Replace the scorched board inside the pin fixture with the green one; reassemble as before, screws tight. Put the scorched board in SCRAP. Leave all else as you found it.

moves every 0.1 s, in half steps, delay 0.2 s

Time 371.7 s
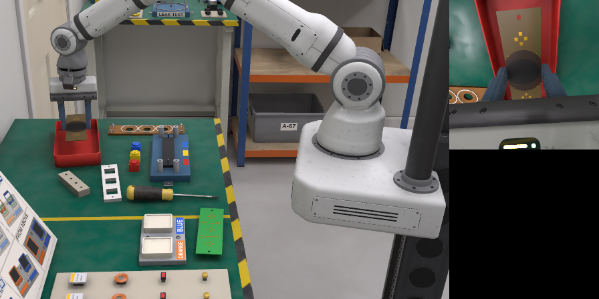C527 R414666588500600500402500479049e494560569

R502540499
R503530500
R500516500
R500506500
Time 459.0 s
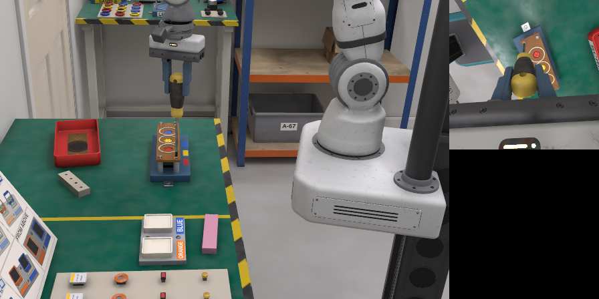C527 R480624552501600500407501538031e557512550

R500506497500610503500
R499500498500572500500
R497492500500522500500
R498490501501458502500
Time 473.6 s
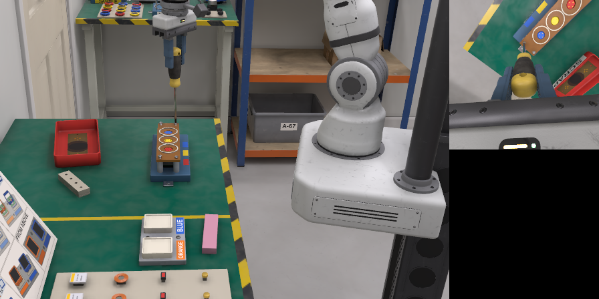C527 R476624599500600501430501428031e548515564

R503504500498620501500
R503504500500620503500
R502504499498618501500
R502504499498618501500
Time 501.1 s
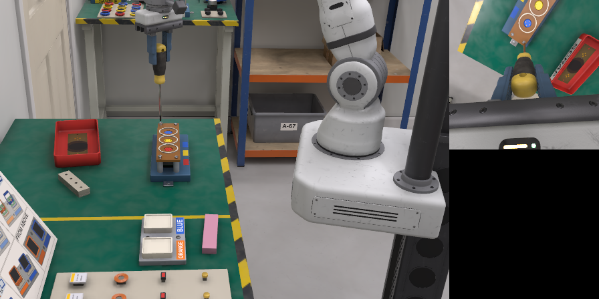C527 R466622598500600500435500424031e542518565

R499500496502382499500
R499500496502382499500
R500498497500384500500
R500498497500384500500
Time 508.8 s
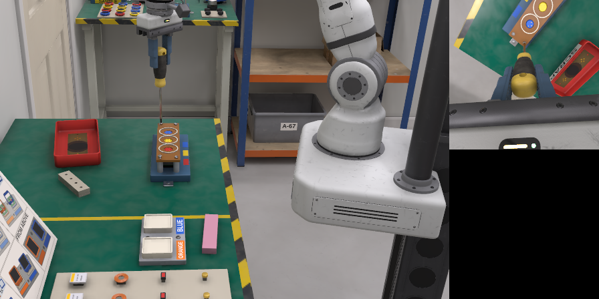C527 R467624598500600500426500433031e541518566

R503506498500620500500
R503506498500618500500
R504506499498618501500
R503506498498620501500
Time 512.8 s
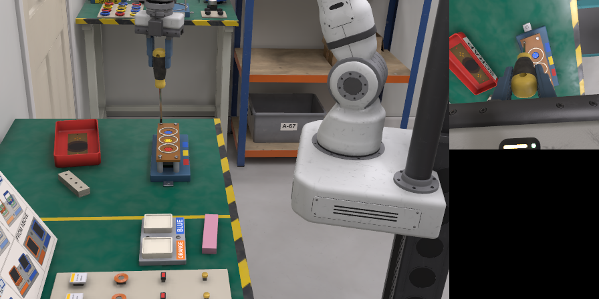C527 R467624597500600500596500473031e541518565

R500506503497620500500
R500506503500620500500
R500508503499620498500
R501508504497620500500
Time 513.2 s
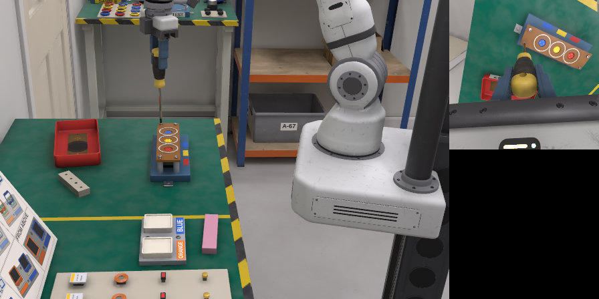C527 R466624597500600500544500410031e541518566

R504508505498620501500
R504508502498618501500
R504508502500618500500
R504508502500620500500
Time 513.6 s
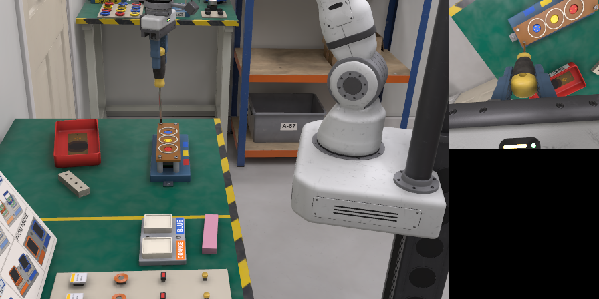C527 R466624598500600500460500408031e541518566

R504508502498620501500
R503508500498620501500
R503508500500620500500
R503508498500618500500
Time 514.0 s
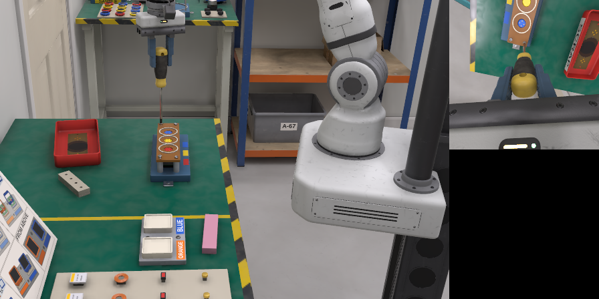C527 R467624598500600500405500470031e541518566

R503508498500618500500
R503508498500620500500
R502508496500620500500
R502508496500620500500
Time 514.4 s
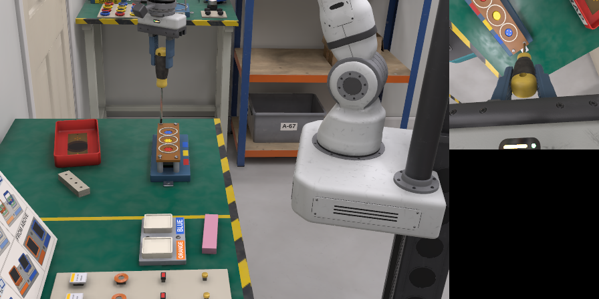C527 R468624598500600500415500553031e542518566

R500508497500620500500
R500506497498612501500
R500500500500570500500
R500494500500520500500
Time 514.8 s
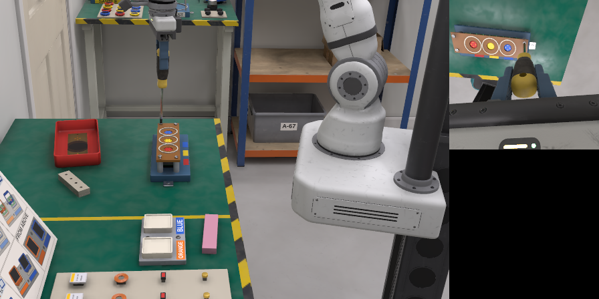C527 R468624597500600500485500599031e542518565

R501492502500460500500
R502492503502410499500
R501496504502388499500
R498498504500384500500
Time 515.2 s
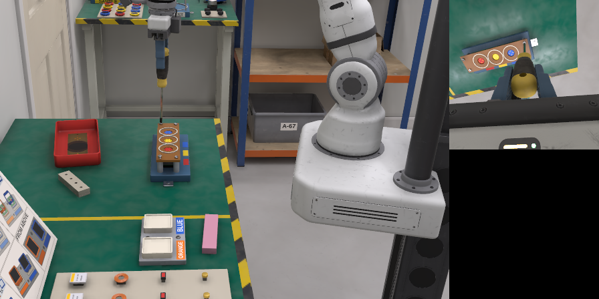C527 R468623597500600500502500600031e543517565

R498500504500384500500
R500500503500384500500
R497500502500384500500
R497500502502384499500
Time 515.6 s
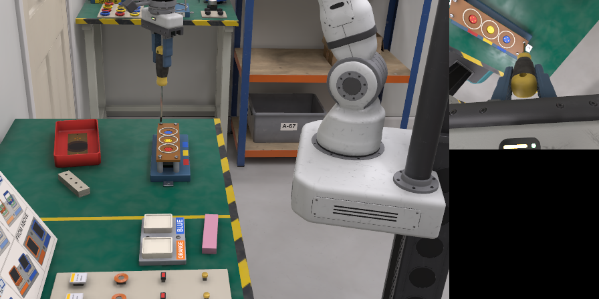C527 R468623598500600500427500569031e543517565

R496498501502382499500
R497498500500382500500
R497500500500384500500
R497500500500384500500
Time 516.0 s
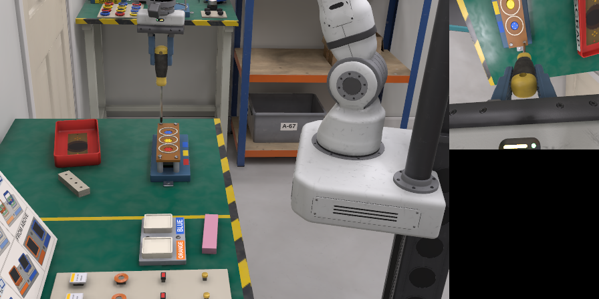C527 R467623598500600500401500490031e542518565

R496500498500384500500
R498500497500384500500
R498500497503382500500
R499498496503382500500
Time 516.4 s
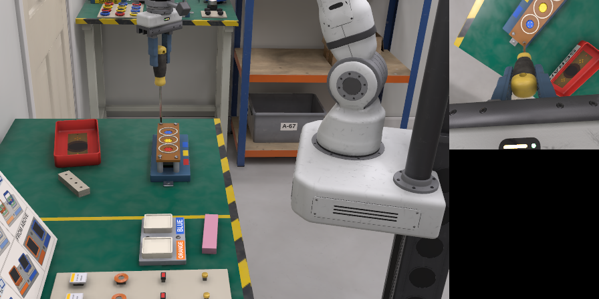C527 R467623598500600499443499418031e541518566

R499498496502384499500
R500500497500384500500
R500500497500384500500
R502500496500384500500
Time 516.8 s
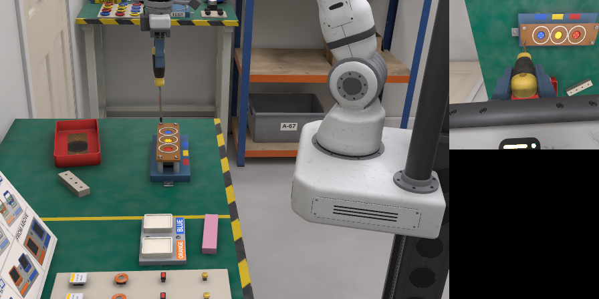C527 R466623597500600500525500403031e541518565

R505502496502382499500
R503504498502390499500
R502508499500432500500
R500512500500474500500
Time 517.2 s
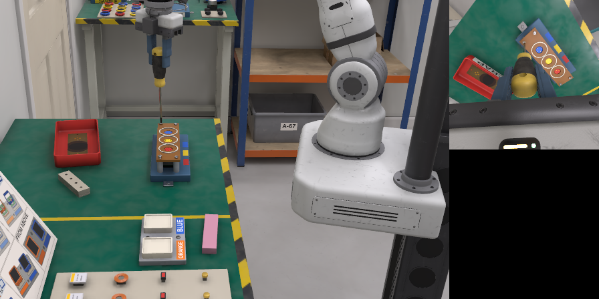C527 R467624597500600500590500456031e541518565

hold
hold
R500508500500550500500
R498508501500598500500
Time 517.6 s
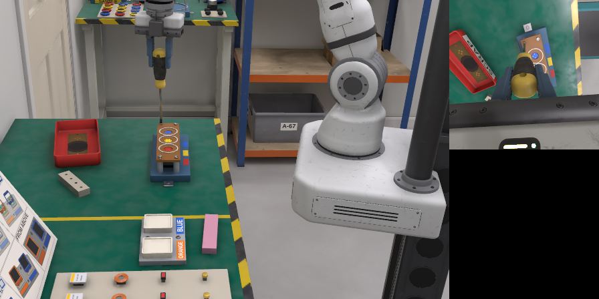C527 R467624597500600500599500486031e541518565

R498508504500616500500
R498508504497618500500
R499508506497620500500
R500508503500620500500
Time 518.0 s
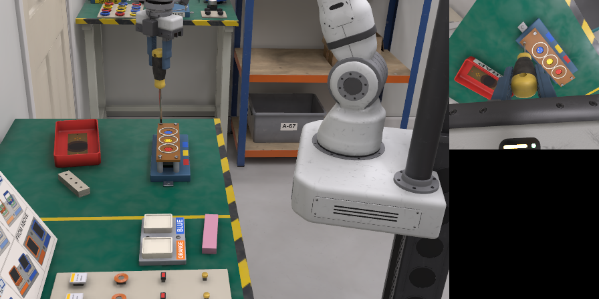C527 R466624597500600500577500436031e541518565

R500508503500618500500
R502508503498618501500
R502508503498620501500
R502508503498620501500
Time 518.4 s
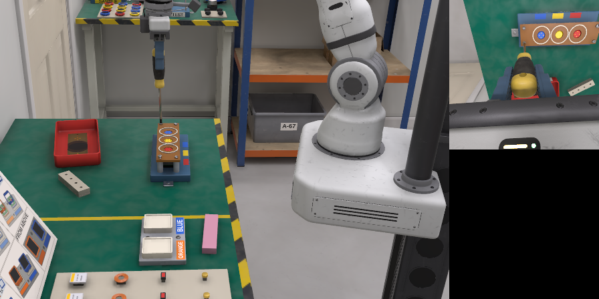C527 R466624598500600500502500400031e541518566

R502508503498620501500
R502508503498620501500
R503508500498618501500
R503508500500618500500
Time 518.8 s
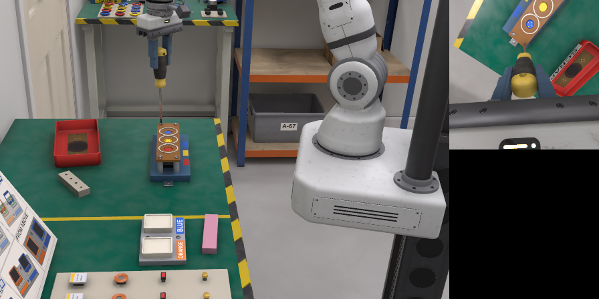C527 R467624598500600500425500433031e541518566

R503508500500620500500
R502508499498620501500
R503508498500620500500
R502508496500620500500
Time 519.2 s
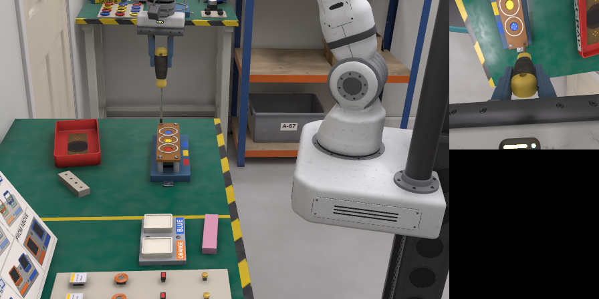C527 R468624598500600500401500513031e541518566

R502508496500618500500
R500508497498618501500
R500508497498620501500
R500508497500612500500
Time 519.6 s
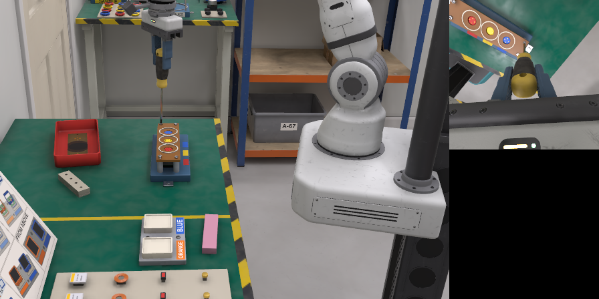C527 R468624598500600500445500583031e542518565

R500500497500572500500
R500494500500520500500
R501492502500460500500
R502492503500412500500
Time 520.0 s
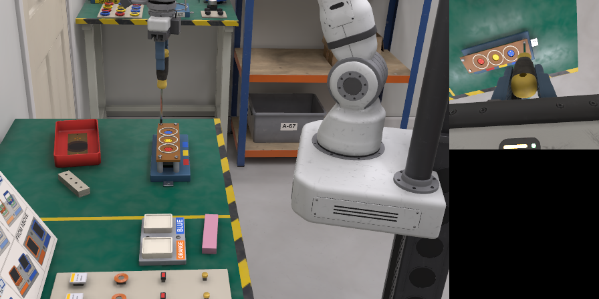C527 R468624597500600500514500599031e542518565

R501496504502388499500
R498498504502384499500
R498500504500384500500
R500500503500384500500
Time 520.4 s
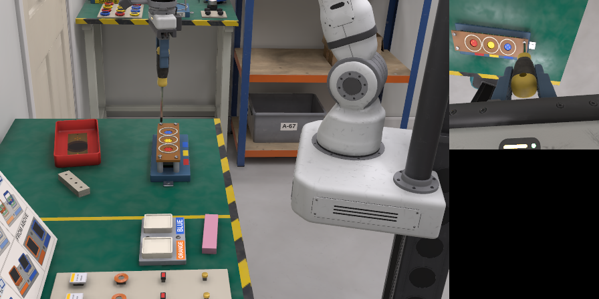C527 R468623598500600500463500593031e543517565

R498500504500382500500
R496500501500382500500
R496498501500384500500
R497498500502384499500
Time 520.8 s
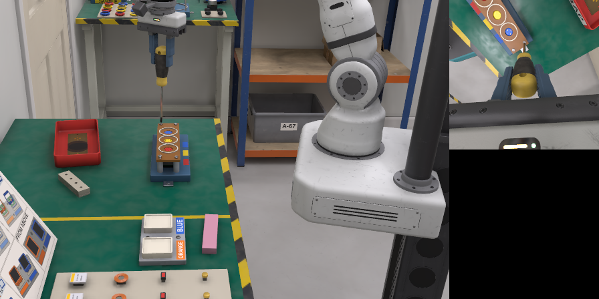C527 R468623598500600500405500532031e542518565

R497500500502384499500
R496500498500382500500
R496500498500382500500
R499500498500384500500
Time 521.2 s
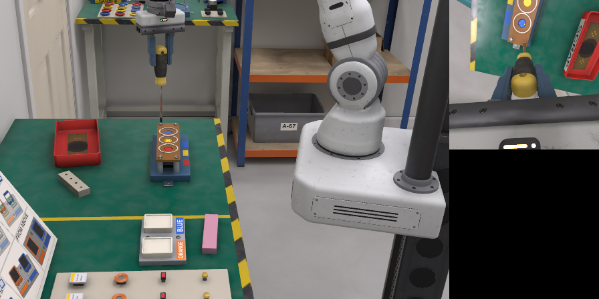C527 R467623598500600500414500449031e542518566

R500500497500384500500
R500500497500384500500
R499498496503384500500
R499500496503382500500
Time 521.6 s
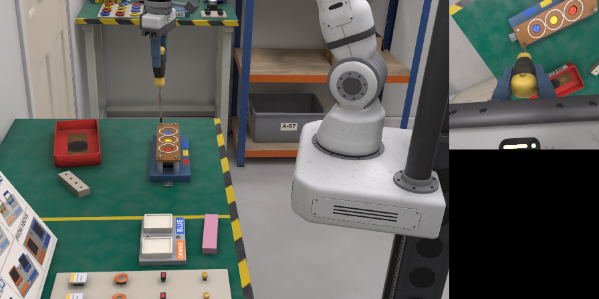C527 R466623598500600499482499402031e541518566

R502500496500382500500
R503500498500384500500
R503500498500384500500
R502504496502392499500
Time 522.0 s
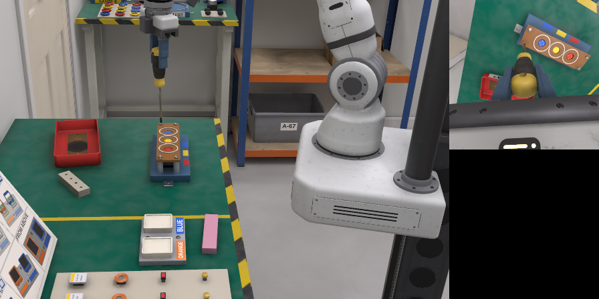C527 R466624597500600500563500423031e541518565

R502508499502430499500
R500512500500474500500
hold
hold
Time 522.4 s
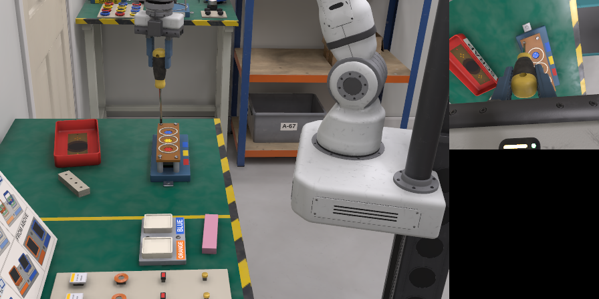C527 R467624597500600500599500483031e541518565

hold
R500508500500546500500
R498508501500590500500
R498508504499608498500
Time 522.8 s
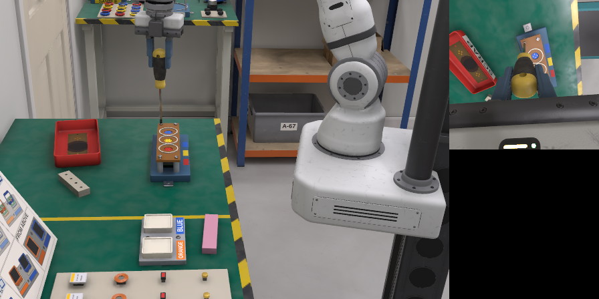C527 R467624597500600500599500485031e541518565

R498508504497610500500
R500508503498612501500
R500508503500608500500
R500508503499594498500
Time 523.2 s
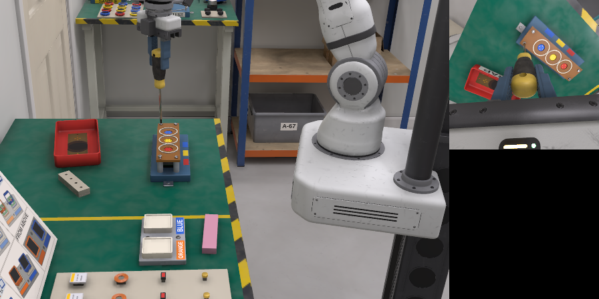C527 R466624597500600500566500425031e541518566

R500508503497580500500
R501508502498574501500
R501508502500572500500
R501508502500570500500
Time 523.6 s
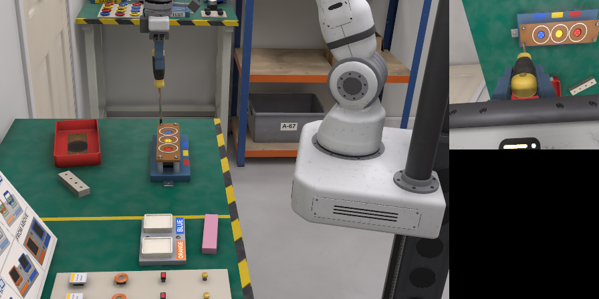C527 R466624598500600500503500400031e541518566

R501508502498570501500
R501508502498572501500
R501508502500568500500
R500508500500554500500
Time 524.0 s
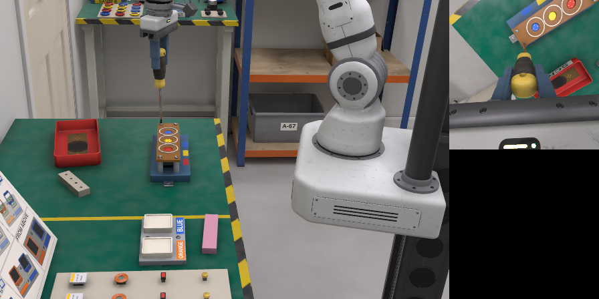C527 R467624598500600500455500411031e541518566

R501508502500538500500
R501508502498528501500
R501508502500526500500
R500508500500528500500
